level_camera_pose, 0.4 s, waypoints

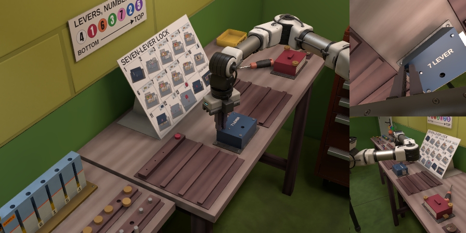R 117 828 1076, 0 100 -1, 87 0 49, 8. Base. Camera 882, -2 59 81, 100 4 0
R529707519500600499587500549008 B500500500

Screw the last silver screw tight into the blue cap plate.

R529707519500600500590500456000
